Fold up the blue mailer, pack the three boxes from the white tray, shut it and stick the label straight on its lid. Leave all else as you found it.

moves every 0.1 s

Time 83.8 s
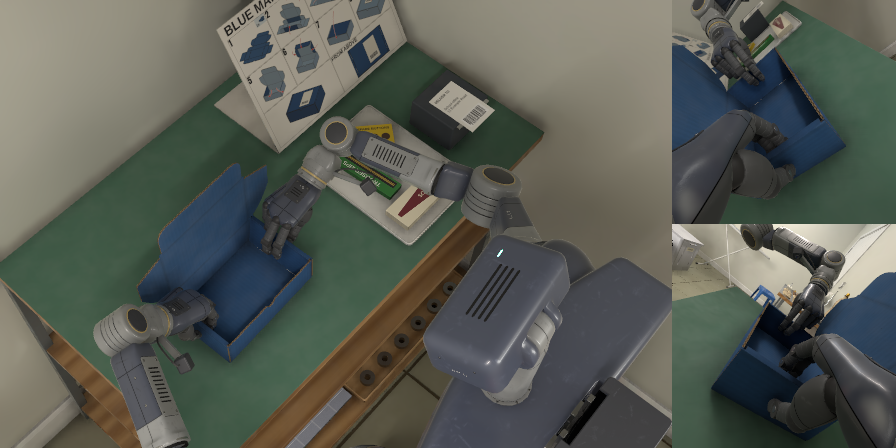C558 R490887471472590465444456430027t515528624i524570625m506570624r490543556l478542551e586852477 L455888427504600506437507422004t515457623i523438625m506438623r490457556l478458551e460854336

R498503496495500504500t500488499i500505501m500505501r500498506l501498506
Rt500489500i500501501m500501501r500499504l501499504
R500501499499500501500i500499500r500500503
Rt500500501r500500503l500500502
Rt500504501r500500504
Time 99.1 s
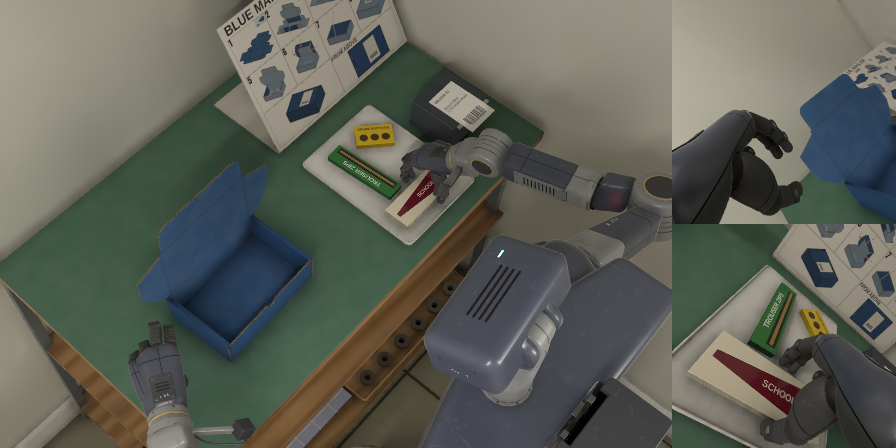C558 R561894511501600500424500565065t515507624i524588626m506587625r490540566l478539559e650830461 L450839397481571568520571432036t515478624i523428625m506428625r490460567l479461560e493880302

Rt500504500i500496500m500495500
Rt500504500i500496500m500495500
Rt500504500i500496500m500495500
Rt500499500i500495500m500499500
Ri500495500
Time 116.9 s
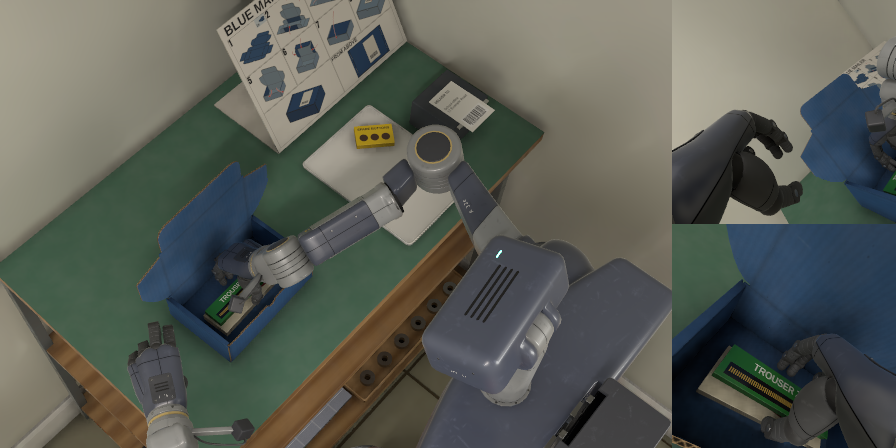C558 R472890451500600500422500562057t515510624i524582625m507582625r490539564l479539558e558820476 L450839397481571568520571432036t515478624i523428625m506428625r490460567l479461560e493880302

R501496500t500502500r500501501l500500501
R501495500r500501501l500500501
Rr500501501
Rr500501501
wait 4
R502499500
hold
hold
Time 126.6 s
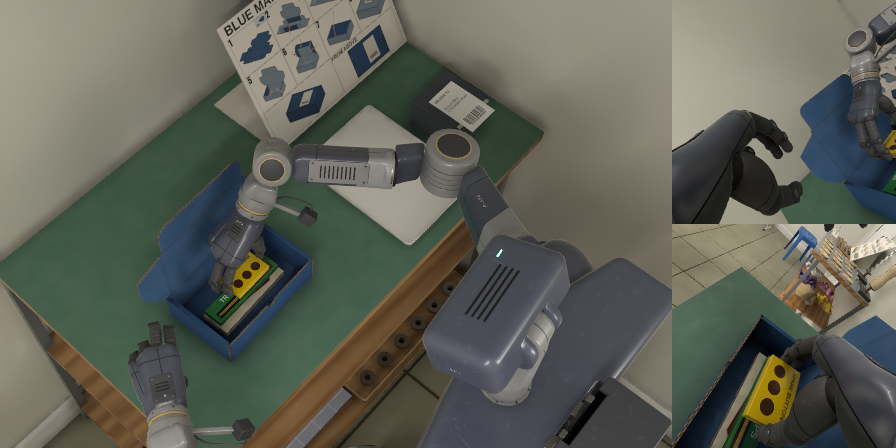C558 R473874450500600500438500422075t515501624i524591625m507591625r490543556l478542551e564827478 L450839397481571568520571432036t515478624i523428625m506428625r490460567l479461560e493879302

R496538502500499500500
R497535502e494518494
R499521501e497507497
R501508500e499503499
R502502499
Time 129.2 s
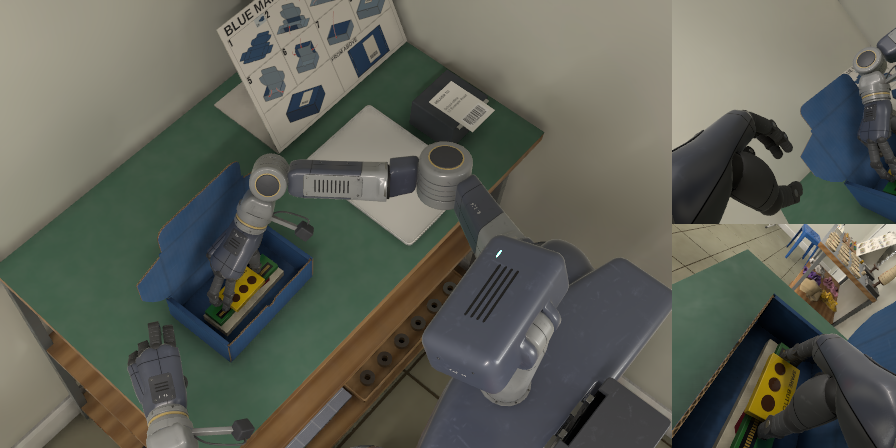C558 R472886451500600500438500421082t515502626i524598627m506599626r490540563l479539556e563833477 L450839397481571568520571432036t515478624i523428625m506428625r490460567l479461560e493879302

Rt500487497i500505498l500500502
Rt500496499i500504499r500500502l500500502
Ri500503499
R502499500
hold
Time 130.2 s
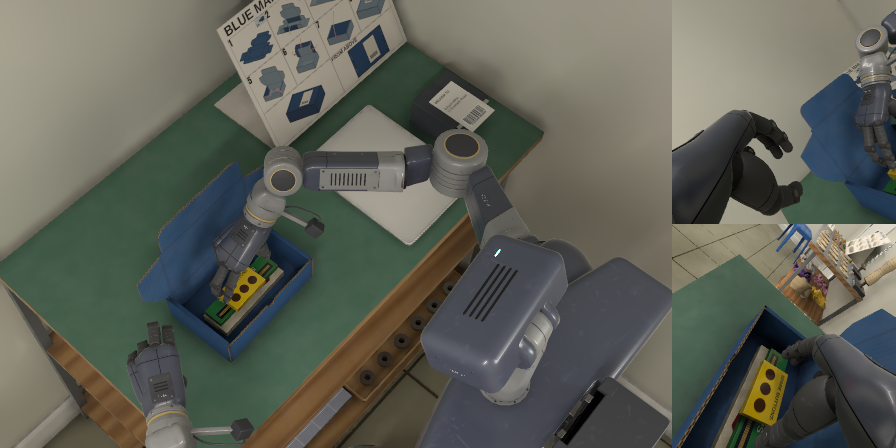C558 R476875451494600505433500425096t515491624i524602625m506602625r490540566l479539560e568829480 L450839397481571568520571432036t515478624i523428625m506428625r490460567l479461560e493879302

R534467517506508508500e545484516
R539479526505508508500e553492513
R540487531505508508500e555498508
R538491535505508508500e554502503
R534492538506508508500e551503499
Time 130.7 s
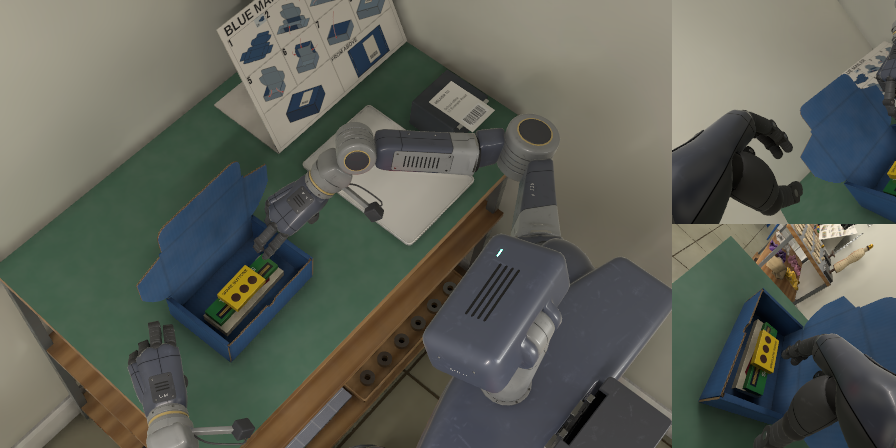C558 R496865468480596518423496436096t515491624i524602625m506602625r490540566l479539560e598825486 L450839397481571568520571432036t515478624i523428625m506428625r490460567l479461560e493879302

R530494542506508507500e543505496
R525494545506508507500e536509493
R520495546506507507500e531511492
R517496544505507507500e523509493
R511498527503505504500
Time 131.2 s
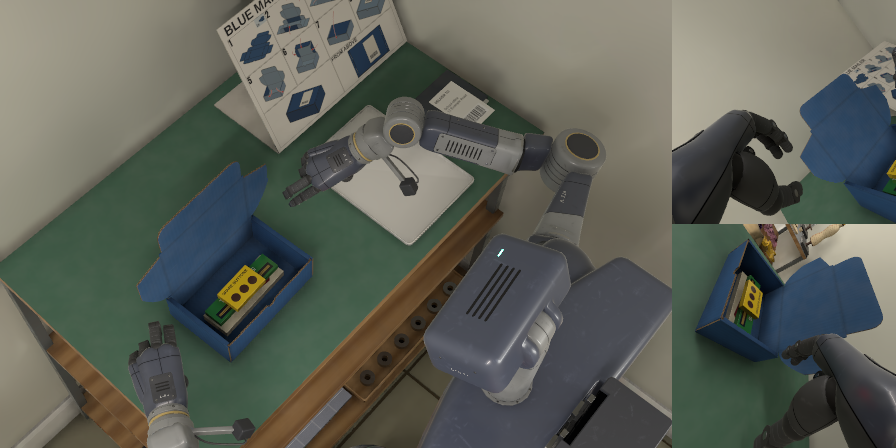C558 R508863492471591531415491447096t515491624i524602625m506602625r490540566l479539560e617829482 L450839397481571568520571432036t515478624i523428625m506428625r490460567l479461560e493879302

R503498509
hold
hold
hold
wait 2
R500500498
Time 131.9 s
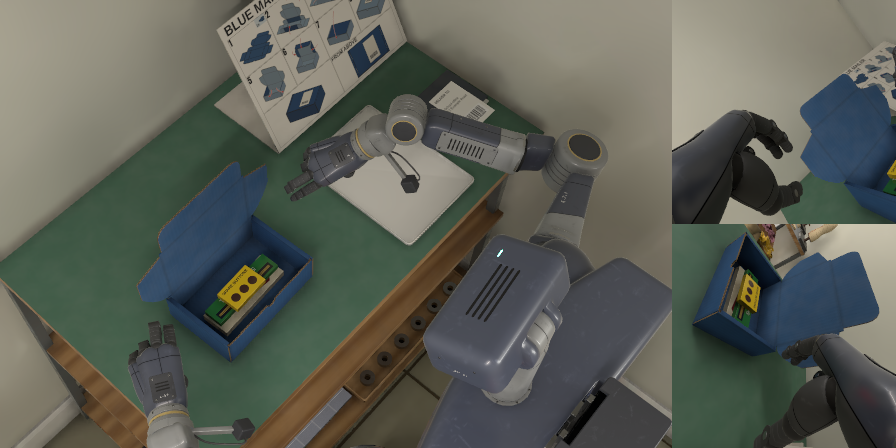C558 R508863492471590532415492448096t515491624i524602625m506602625r490540566l479539560e618829481 L450839397481571568520571432036t515478624i523428625m506428625r490460567l479461560e493879302

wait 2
R501499499
hold
Lt500501500i500498500
Lt500508501i500490502m500495501r500501504l500500501
Lt500520502i499482502m500483502r500498524l501502514
Lt500528499i498473499m499475501r498472549l499490538
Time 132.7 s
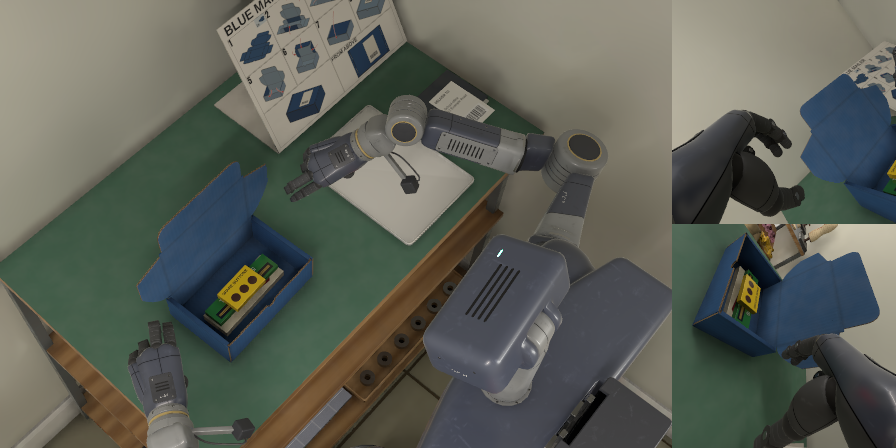C558 R508863492471590532415492448096t515491624i524602625m506602625r490540566l479539560e618829481 L450839397481571568520571432053t515487626i523417627m506421626r490462575l479463564e493879302

Lt500524498i498477497m498474499r497446549l493458546
Lt500515497m498482498r497438527l491438527
Lr500465506l495450505
Lr501484498l499473493
Lr501492499l501490495
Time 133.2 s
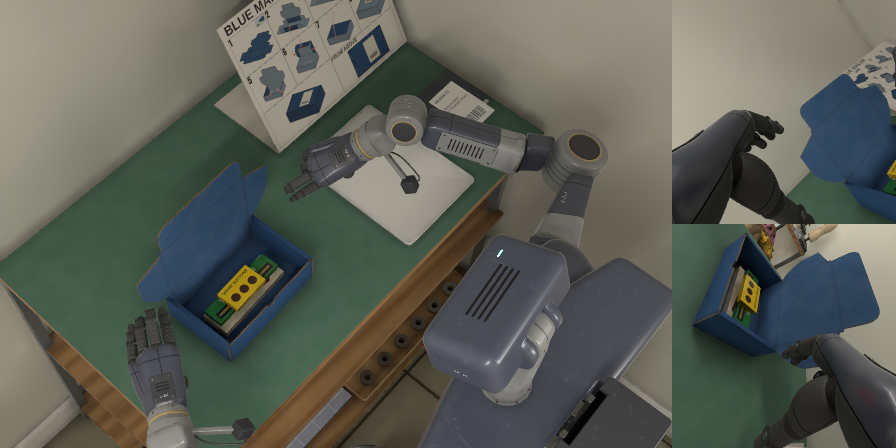C558 R508863492471590532415492448096t515491624i524602625m506602625r490540566l479539560e618829481 L450839397481571568520571432096t515512623i521395624m504394625r487400622l472400605e493879302

Ll500495497
hold
hold
hold
hold
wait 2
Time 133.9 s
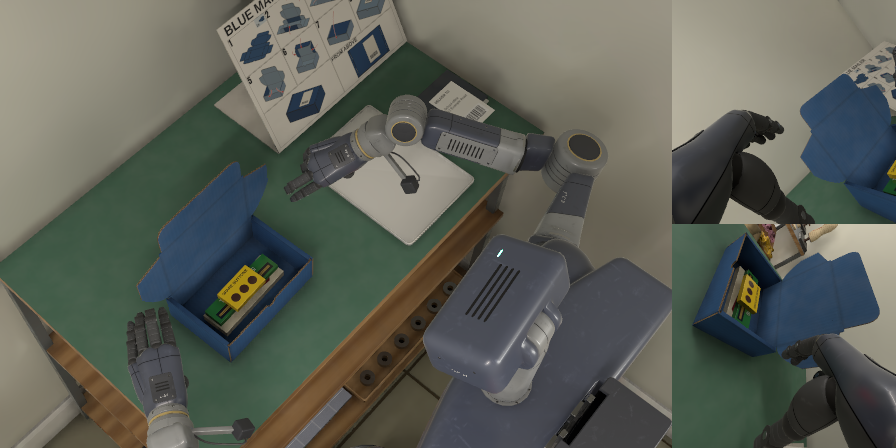C558 R508863492471590532415492448096t515491624i524602625m506602625r490540566l479539560e618829481 L450839397481571568520571432096t515512623i521395624m504394625r488393622l472397603e493879302

R494499501505490508500t500507500i500494500m500494500 L507493520502494502500t500490501i500509501m500506500r500506500l500505503
R488499503511480515500t500513500i500488500m500488500 L514487540505488504500t500483501i500515501m500512500r500512500l500510505
R487500506512477518500t500512500i500489500m500488500 L518483549506487505500t500485501i500514500m500512500r500511500l500510505
R487500506512476518500t500511500i500490500m500488500e487533493 L517482548507487505500t500489500i500510500m500512500r500511500l500510503
R486500506512476518500t500513500i500489500m500488500 L516483547507487505500m500506500r500510500l500504502
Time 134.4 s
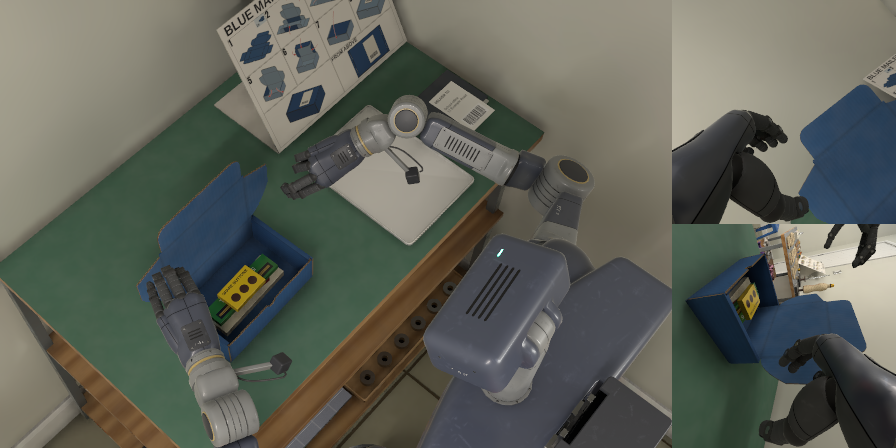C558 R500862495437572530444485419065t515507624i524587626m506586625r490540566l479539560e615844478 L456832419462563568528578444068t515494624i521412625m504409625r488408622l472411609e487881316

R485499506513476518500t500512500i500489500m500488500 L516484548507487505500t500497500i500503500m500505500r500504500l500503501
R485500505513476518500t500504500i500495500m500495500 L515485550507486505500t500497500m500501500r500504500
R485500506513476518500t500503500i500496500m500496500 L513487550508486505500t500493500i500503500m500501500
R484500507513476518500t500501500i500498500m500499500e466500503 L507497550508486505500t500501500i500501500m500503500e504495547
R484500506512478517500t500509499i500495499m500495499r500500498l500500498 L499509547507486505500t500502500i500499500
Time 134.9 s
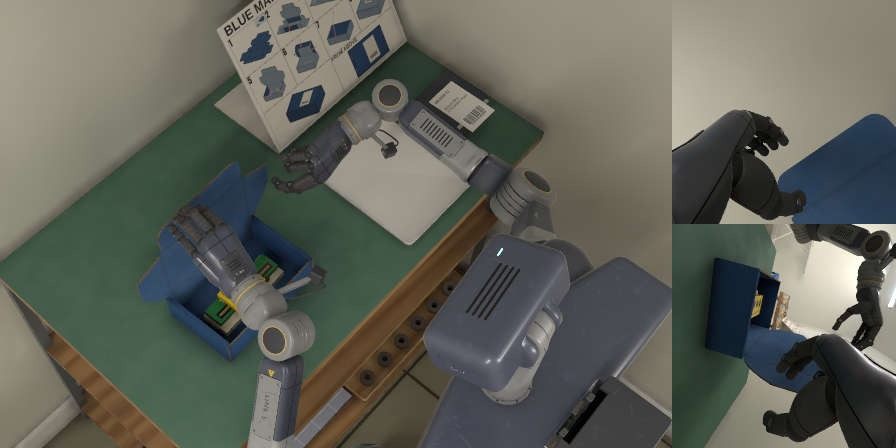C558 R490861498409541507490495401046t515516624i524577626m506577625r490540566l479539560e600853478 L461827446441551563534586462060t515489624i521416625m504413625r488414622l472412610e485879346

R490499503509486511500t500501500i500498500m500499500r499500500l500500499 L488522538507487506500i500499500
R496498500504495504500l500500501 L481532528507488506500
R500498499501499501500t500497500i500501500r500500501l500500501 L486528514506492505500
Rt500499500m500501500 L495517503505497504500
L500509497505499506500
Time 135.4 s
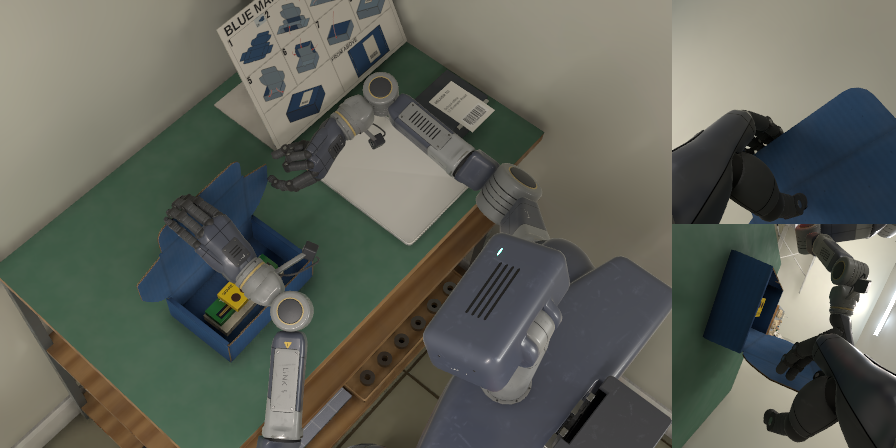C558 R488861498406534501499500400044t515517624i524576625m506576625r490540566l478539560e594851478 L455839456428538558530593477063t515491624i521414625m504414625r488414622l472411609e492882351

L502508496506500509500
L504509495507500510500
L504510495508500509500
L506514493509500510500i500504500l500504501e503505487
L509518490510500512500i500506501r500503499
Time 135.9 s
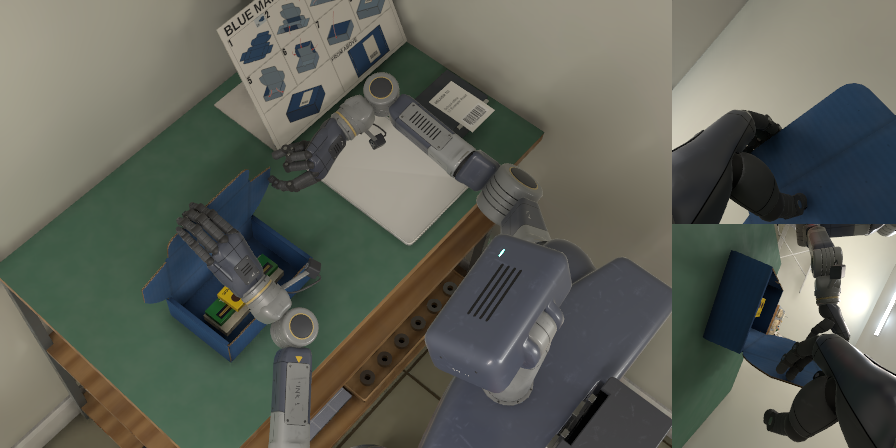C558 R489861498406534501499500400044t515517624i524576625m506577625r490540566l478539560e593851478 L459841453422513562509599492065t515491624i521408625m504414625r488410622l472406608e495885345

L512523489508500509500i499508501l500507502
L512528490504500504500i499511501r500506500
L508533492500500499500i499514501r500507500l500509502
L505531494498500496500i500513501r500507500l500510502
L504521495496500493500i500509500
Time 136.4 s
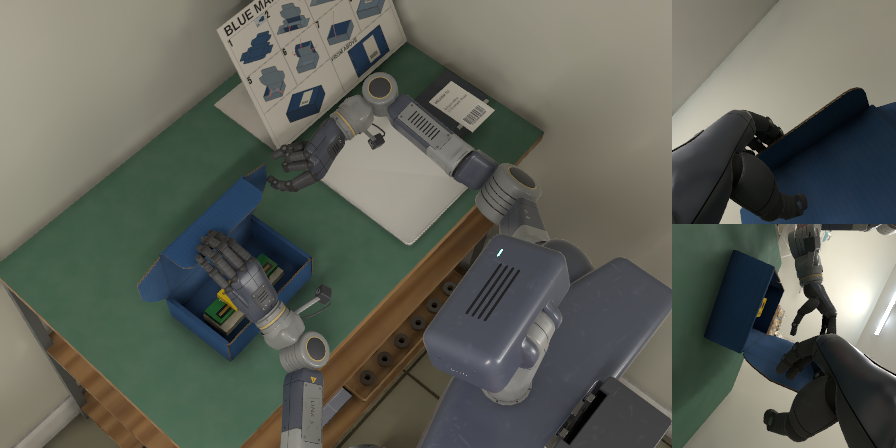C558 R488861499406534501499500400044t515517624i524576625m506577625r490540566l478539560e593851478 L464854449422507563505600495063t515492624i521415626m504414625r487415621l472415609e501889338

L502512496493500490500m500502500l500501501
L501508497492499488500m500501500l501498500
L500508497491499488500l500496499
L498508498490500487500i500506500r500498501
L497508499490500486500r500497501
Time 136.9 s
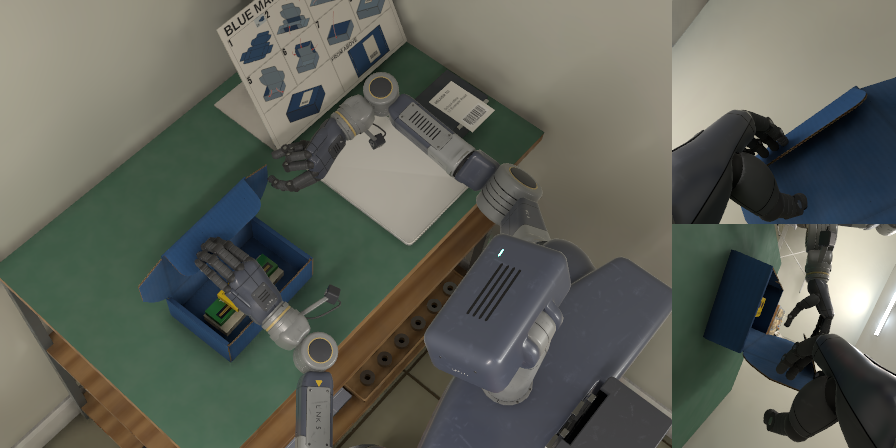C558 R488861498406534501499500400044t515517624i524576625m506577625r490540566l478539560e593851478 L465858448427533560526595480062t515492624i521416626m504413625r487416622l472412609e507891336

L497507500490500486500i500505500r500497500l500499500
L498504500490500487500
L503484496491499490500m500502500
L511461490494500493500i500503499m500502500
L525463480496500495500
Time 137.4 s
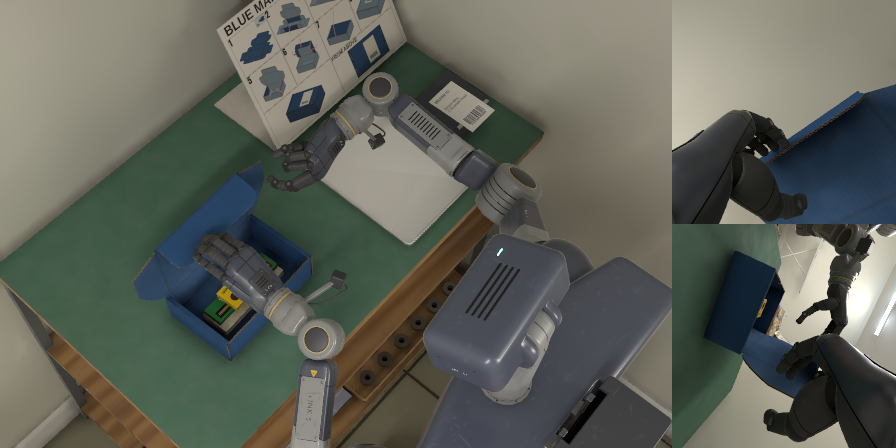C558 R488861499406534501499500400044t515517624i524576625m506577625r490540566l478539560e593851478 L468850445434553553542585467059t515492624i521420625m504415625r487414621l472412609e502889343

L535478472496500495500i500499500
L527491478i500498500m500499500
Li500496500
Li500496500
L499500499
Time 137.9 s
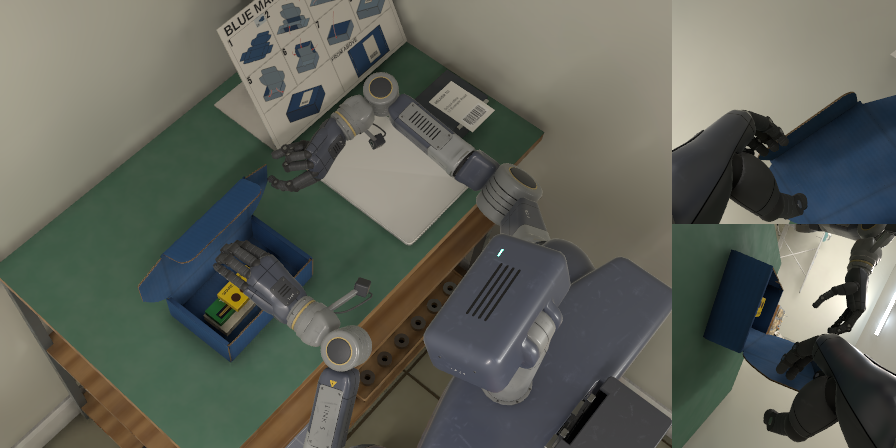C558 R488861498406534501499500400044t515517624i524576625m506577625r490540566l478539560e593851478 L477847439436557551545582464062t515492624i521415625m504414625r487414621l472412609e504889344

hold
hold
R501498498 L501499498
L501499498
R500499498
hold
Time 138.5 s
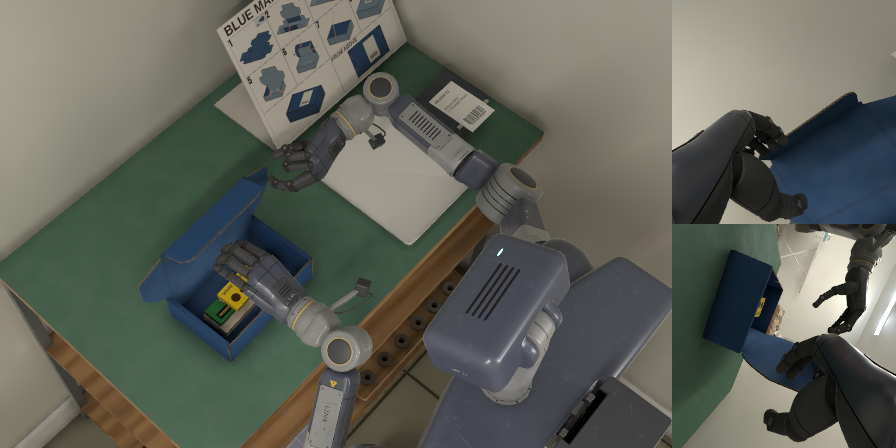C558 R488860498406534501499500400044t515517624i524576625m506577625r490540566l478539560e594851478 L477847438436557551545582464062t515492624i521415625m504414625r487414621l472412609e505889344

hold
L489499488488508500500t500496500i500504500m500503500r500504500l500504500e493499491
L478499477477515501500t500495500i500506500m500505500r500505500l500505500e485497486
L475497473475518502500t500495500m500505500r500505500l500505500e474492488
L476497474475518502500t500496500i500505500m500505500r500505500l500505500e462484492
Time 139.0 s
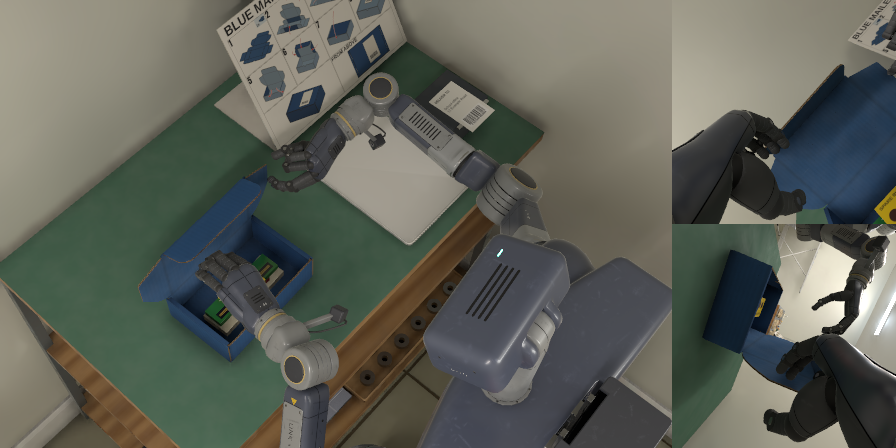C558 R488860498406534501499500400044t515517624i524576625m506577625r490540566l478539560e594851478 L468847430444571544532567433052t515487624i521421625m504419625r487419621l473417609e498888339

L477497474474518502500t500496500m500505500r500505500l500504500e454477493
L478498475473519501500t500498500i500501500m500501500e452471493
L478499475473519501500t501489499i500505500m500503500e454466492
L478500477475519503500t500498500i500501500m500501500
L480504487487521508500t500491499i500505500m500504500
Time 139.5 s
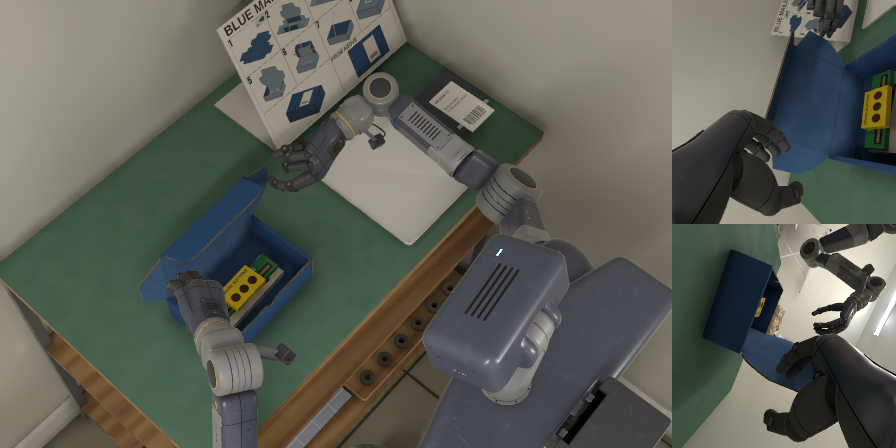C558 R488860498406534501499500400044t515517624i524576625m506577625r490540566l478539560e594851478 L455847417451583525500528404040t515479624i521425625m504423625r487423621l473421609e475873335

L483508498499525513500t499504500i500498500m500501500
L483511503505526516500
L482512504506526517500m500499500
L481512504506526518500m500499500
L480512504506527518500
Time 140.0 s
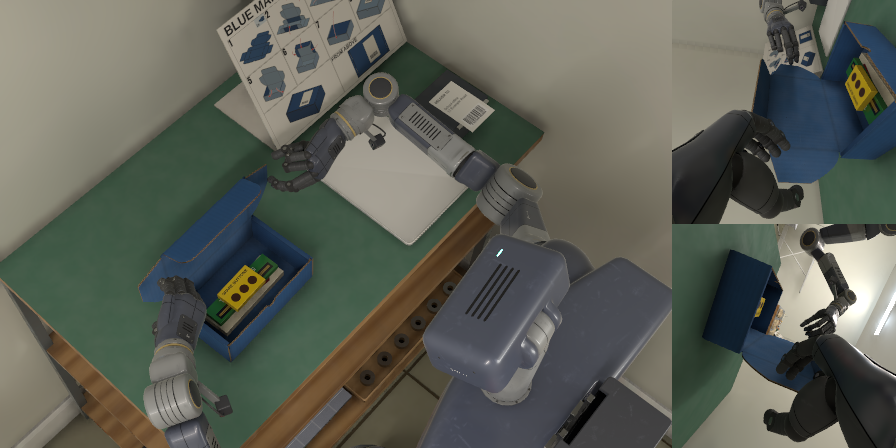C558 R488860498406534501499500400044t515517624i524576625m506577625r490540566l478539560e594851478 L445853420448564556447527420044t514483624i521423625m504424625r487423621l473421609e481878324

L480512504506527517500
L479511503506526517500
L480511504506526518500
L480511505506527518500
L479511505506527518500
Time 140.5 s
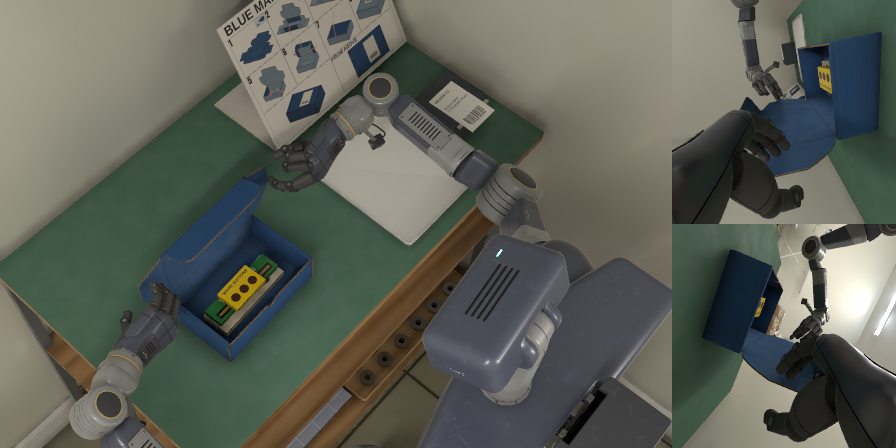C558 R488860498406534501499500400044t515517624i524576625m506577625r490540566l478539560e594851478 L434859424467542584409510459044t514483624i521423625m504424625r487423621l473421609e476874325

L480509504506525516500
L488505503504515510500
hold
hold
hold
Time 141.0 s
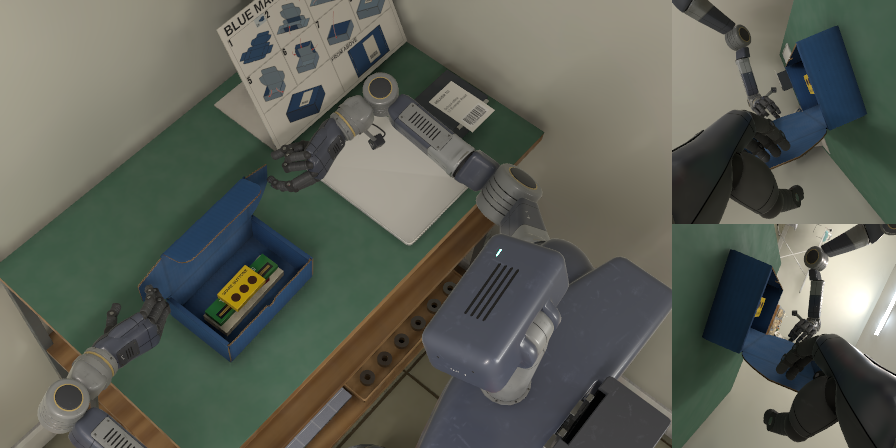C558 R488860498406534501499500400044t515517624i524576625m506577625r490540566l478539560e594851478 L430860425479534591403501477044t514483624i521423625m504424625r487423621l473421609e469867330

hold
hold
L500501500
hold
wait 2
R491499499 L499499508
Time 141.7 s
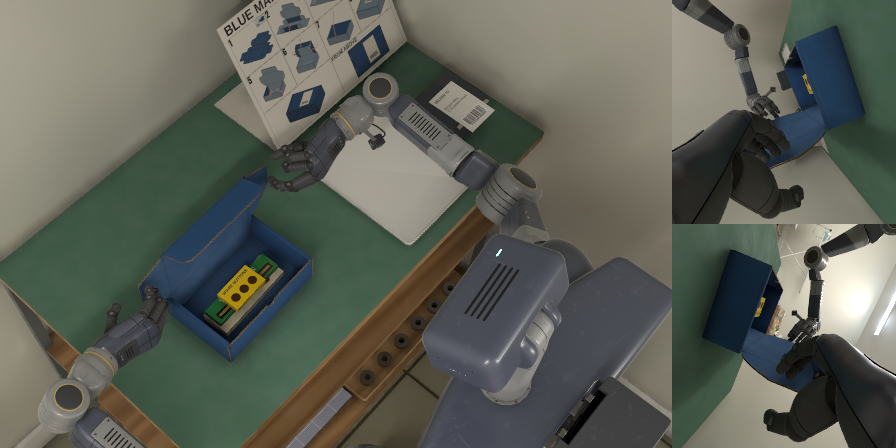C558 R488860498406534501499500400044t515517624i524576625m506577625r490540566l478539560e594851478 L430861426478535591403501477044t514483624i521423625m504424625r487423621l473421609e469867330

R482499498 L499499517
R480499491500500501500 L505500521501500501500
R483500483500500502500 L512500521502500501500
R485500478500500502500e496505497 L517499520502500501500e503504507
R487499478500500502500 L517499518502500500500e503503505
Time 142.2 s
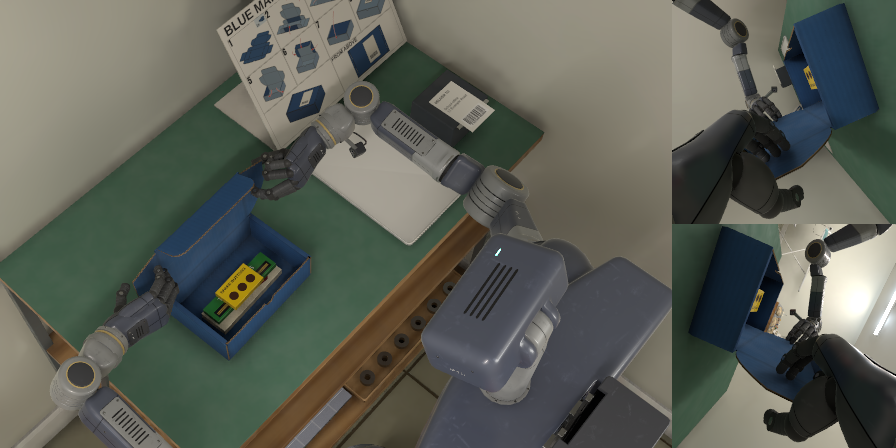C558 R478860492405532501499500400044t515517624i524576625m506577625r490540566l478539560e588852478 L434861436478533592403500477044t514483624i521423625m504424625r487423621l473421609e469867335

R492499486 L511499511502500500500
hold
L501500500
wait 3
R501500500 Lt501500501
hold
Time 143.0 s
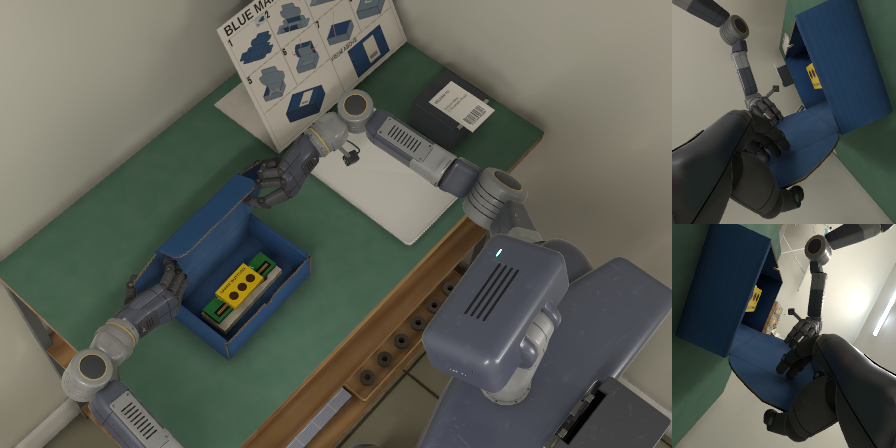C558 R476860489405531501499500400044t515517624i524576625m506577625r490540566l478539560e588853477 L437861439478531593403500477045t515483624i521423625m504423625r487423621l473421609e470868336

R501499500
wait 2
Lt500499500
R502500499501501501500t500505500i500495500m500495500 L502500498500499500500i500505500m500505500r500505500l500505500
R504500497501503502500m500499500 L504500496501497501500
R506500495500504502500t500505500i500495500m500501500 L506500495502495501500m500505500r500505500l500505500
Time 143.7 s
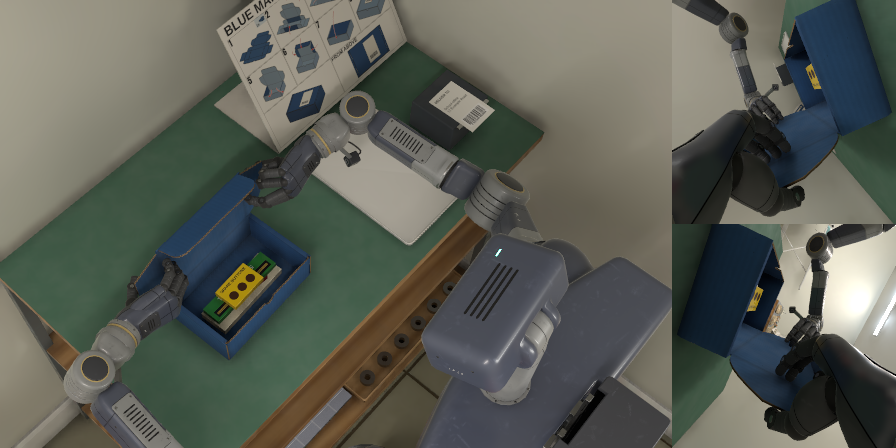C558 R477861489405530503497500400038t515520624i524572625m506574625r490540566l478539560e589854477 L437861439476530592403500475042t515483625i521427625m504426625r487427621l473425609e471869335

R507500494500504502500t500499500i500495500 L507499495502495501500i500504500m500499500r500505500l500505500
R507500494500505502500i500496500 L506500495503496501500i500504500r500499500l500505500
R506500494500505502500i500495500 L506500495503496500500i500504500r500499500l500505500
R506500494500504503500i500495500 L506500495502495500500i500504500l500505500
R507500495500504503500i500495500 L507500495502495501500i500504500l500505500
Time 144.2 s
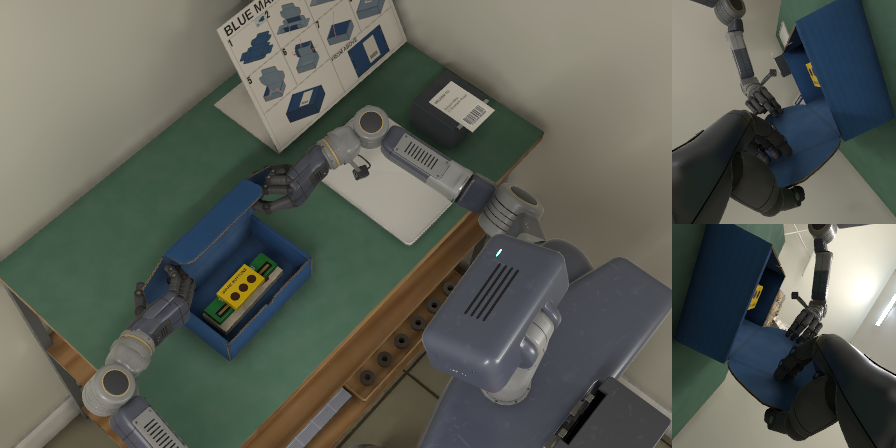C558 R480861487404526511488500401038t515519624i524565625m506577625r490540566l478539560e596860473 L440861436468526591406500467040t515484625i521433625m504426625r487427622l473432609e477875331

R506500494500505502500i500495500 L507500496502494501500i500504500l500505500
R504500493500507502500i500495500 L508500498502493501500i500504500l500505500
R502500492501507502500i500499500 L508500499502493501500i500504500l500505500
R502500491501507502500t501514498i499496498m500494499r500500499l501500499e510508492 L509500500502493501500i500504500l500505500
R501500491501507503500t502527494i498492497m500489497r500500497l501500497e510508492 L509500501502493501500i500505500l500505500
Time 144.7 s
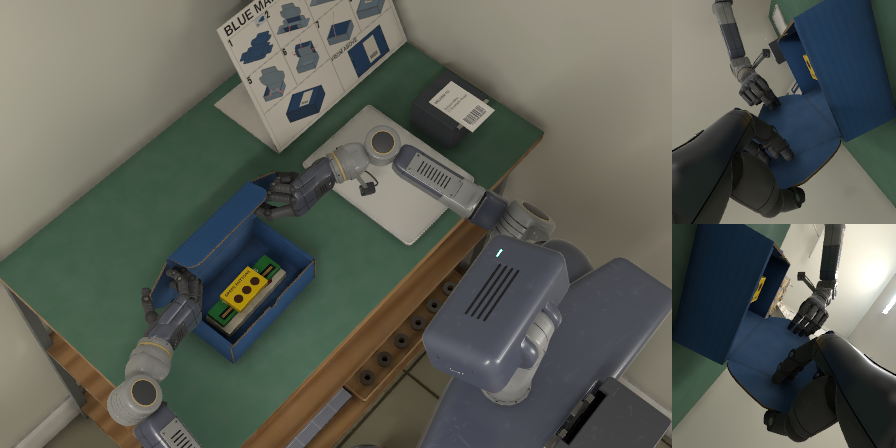C558 R482861484405522523476500403036t515518624i523560625m506576625r490540566l479539559e602866469 L443861435456522587411500455039t515486625i521439625m504426625r488427622l473440609e485881329

R501500490501507503500t503535490i498488495m500486496 L510500502502493501500i500505500l500505500
R501500488500507502500t502527492i499489496r500500497l501500497 L511501502502493501500t500496500i500505500l500505500
R501500490500508502500t501514496i498486495m500491498r500500497l501500497 L510501502502493501500i500505500l500504500
R499500489501510501500 L510501503501490501500t501489499i500502499m500502500r500501500l500493500
R497501488501514500500t501515495i498487495m499494499r500500497l500500498 L511502505501485501500t502476496i500507496m500505498r500502500
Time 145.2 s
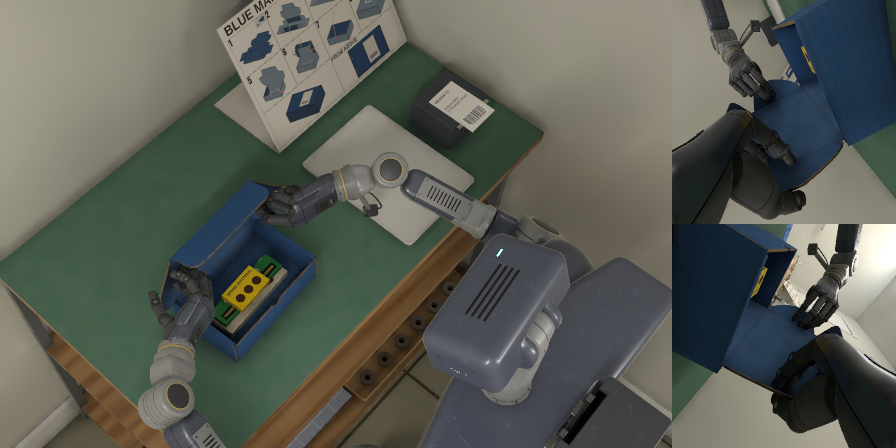C558 R482861481409518538461500408003t516537622i522551623m506559621r490540561l480539555e607871463 L446861435442518580419500441037t514487625i521446625m504426625r487428622l473445609e494886328

R497501488500516500500t501519493i498487496m499495500r500500497l500500498 L512502507500484500500t503466492i499512494m500508498r500504499
R497502488500515500500t502521492m500496499l500500498e508494505 L511501507500485500500t503469492i499511495m500507498r500504499
R496502489500513500500t502522491i497487495m500496499r500501498l500501498e502499501 L508501505500486500500t502479493i499510497m500508499l500502500
R496501488500513500500t503524491i497485494m500496499e489521480 L509501505500487500500t502481493i499511497m500507499r500502500l500505500
R495501487500514500500t503525490r499501499e477539459 L509502506500486500500t502480493i499513496m500506499r500502500l500506500
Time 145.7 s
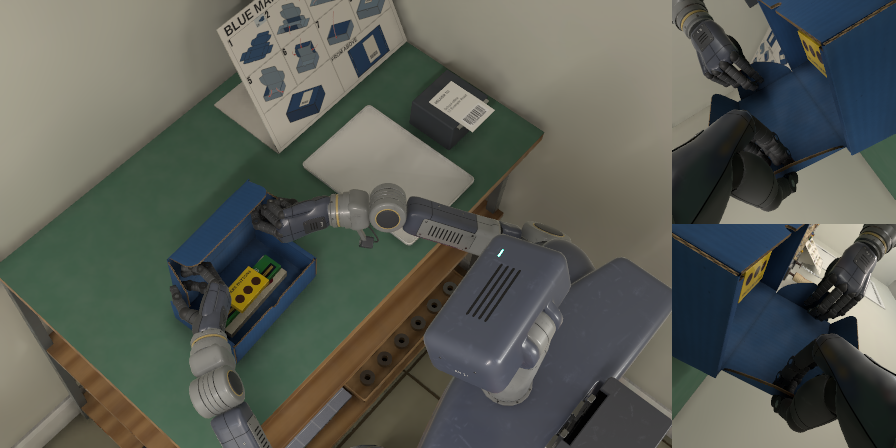C558 R481861477423517562437500422000t514536623i522548624m506552620r491541557l479540552e609874460 L449862437422518561438500421006t516466622i519453623m504438623r488432621l473440609e504890330

R495502488500515500500r499501499l500501499e471540451 L509502506500485500500t502478492i500515494m500505499l500506500
R495504488500517499500i496488494 L510502507500483500500t503477491i500516493m500505500r500502500l500506500
R497506487500516499500t502527488r500501499l500501499 L511504506500484500500t503476490i498516492m500504500l500505500
R504510486501509501500r500501499 L514509499501492502500t503474490m500504500r500502500l500504500
R511513486502501502500i501485493 L516514493501500503500r500502500
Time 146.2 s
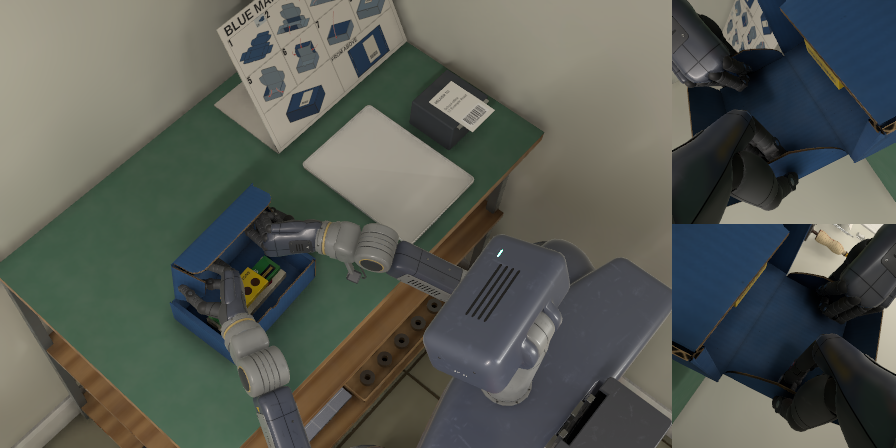C558 R481863474442515580419500442000t512535623i517548624m505550619r490543555l478541551e597890436 L453863438409515539461500408002t515466623i520454624m504445622r488436620l473449610e513893334

R513515487502495501500t506526489 L516517491500504502500i498517491
R511516489501492501500 L514519491500507501500r500499501
R509516491501491501500i498487494 L510520492500509502500t505474489r500497502
R507516494502491501500 L507518494500508502500
R504513496 L504513497500505500500t507473488i497518490r499494503
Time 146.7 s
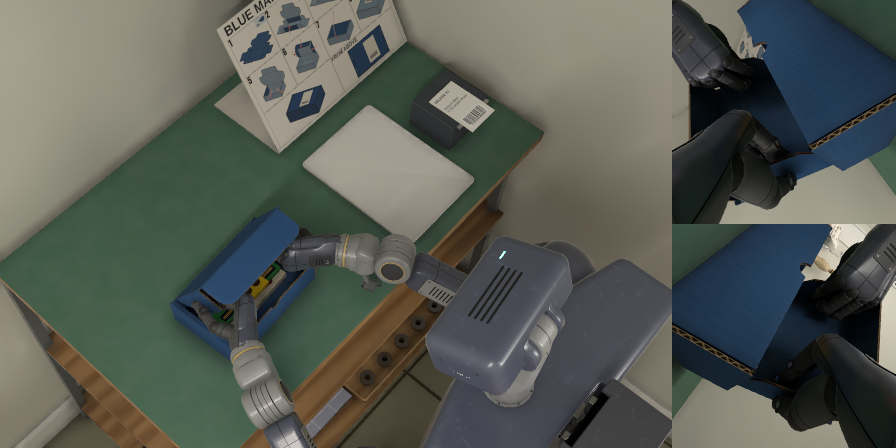C558 R487868470433507574426499433000t512535623i524547625m505550619r490543555l478542550e609890431 L458868433413507549451500413002t513467623i521454624m504446622r488440619l473450609e528894328

Rt505527488i496488494
Lt508472488i497519490l497499500
Rt507527488i497487493
Ri501485493
Rt509527489 Lt509472488r499494503
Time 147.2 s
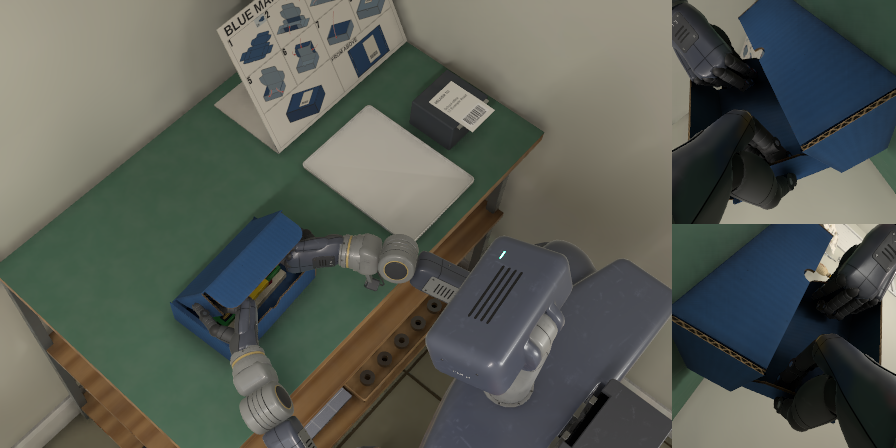C558 R488869470432507573427500432000t510535623i522548625m505550619r490543555l478542550e610890431 L459869432414507550449501414002t513467623i521454624m504446622r488440619l473450609e529894327

Ri497487494
hold
Lt510471488r499493504l497499501
Ri494489494 Le494500497
Lt511471487i497519489l497498501
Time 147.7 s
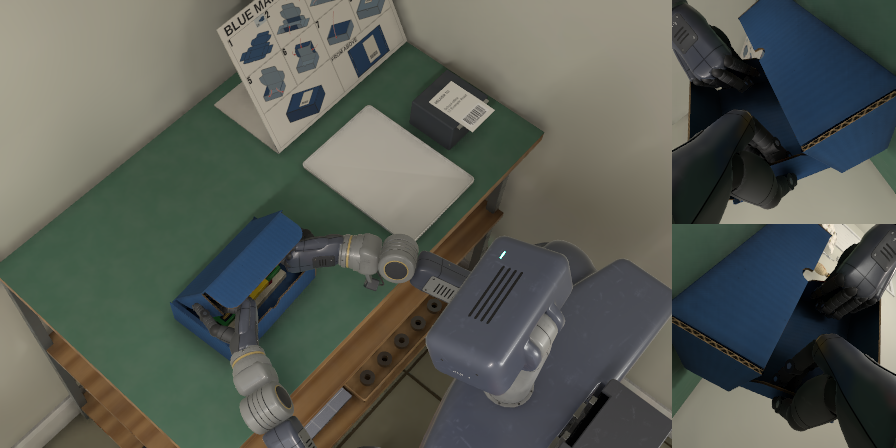C558 R488869470432507573427499432000t512535623i525547624m505550619r490543555l478541551e610889432 L459869432414506551449501414002t513467623i521454624m504446622r488440619l473451609e529894327

L500507502e488499493
Rt508527488i496487493 Le483499488
Le478498484
Rt509527488 Le475497483
Lt511471487i497521489l496498501e474495484
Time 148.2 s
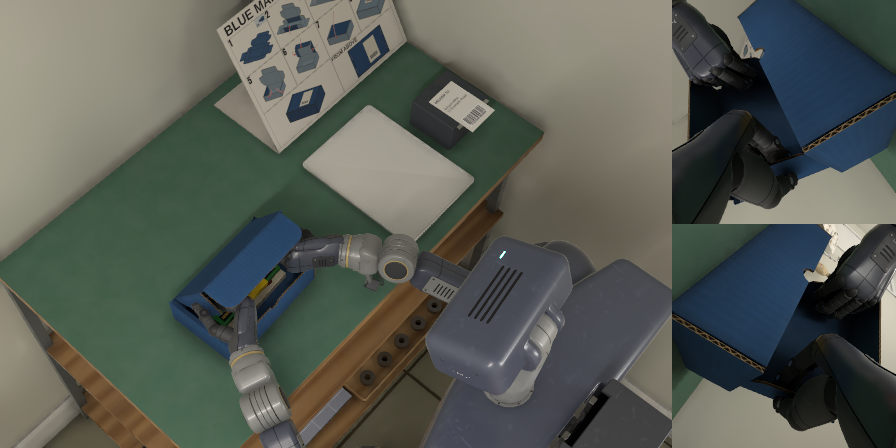C558 R488869470432507573427500432000t511535623i522548624m505550619r490543555l478541551e610889431 L458869433414506551449501414002t514467623i521454624m504446622r488440619l473450609e519893321

L502507501e475494486
Ri497486493 Le476493488
Le476493490
Le476492491
L501507502e476491492
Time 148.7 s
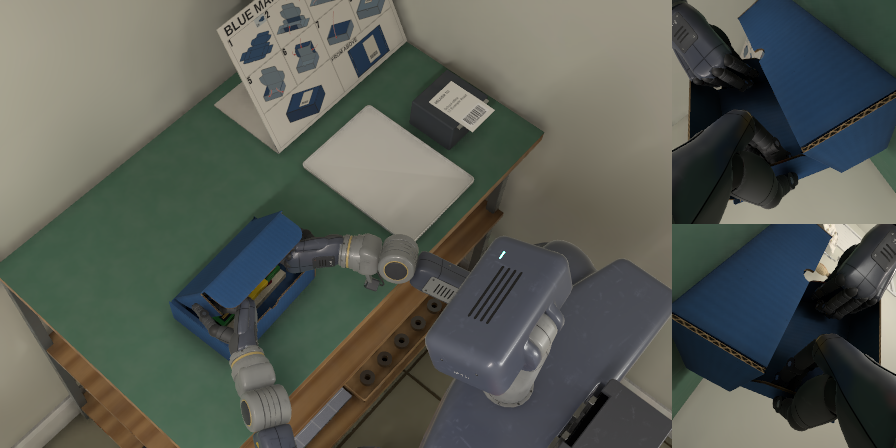C558 R488869470432507573427500432000t511535623i523548624m505550619r490543555l478541551e610890431 L459869432414506551449501414002t515467623i521454624m504446622r488440620l473450609e506889314

Rt509527488 Le475489493
Lt511470486i497521488r499492504e475488493
Rt510527488 Le474486494
Le473485495
Le472483496
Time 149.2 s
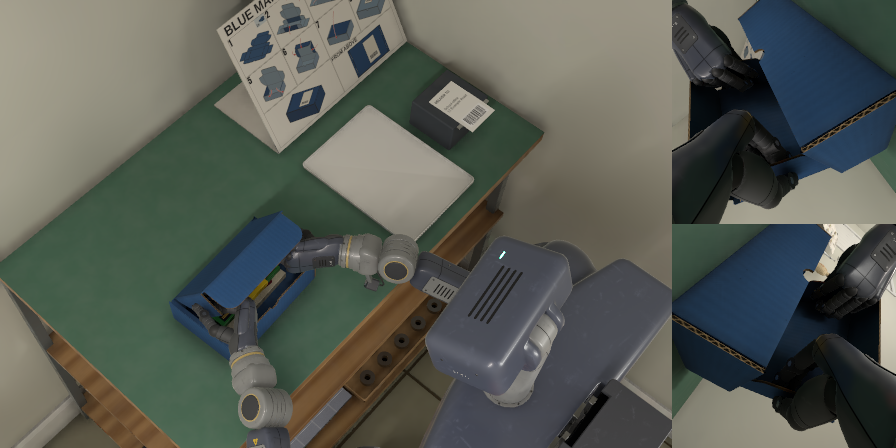C558 R488869470432507573427499432000t512535623i523548624m505550619r490543555l478541551e610889431 L459869432414506551449501414002t515467623i521455624m504446622r488440620l472450609e493882309

Le470481497
Ri496485493 Le469479499
Le477484501
hold
Lt512470485i497522487
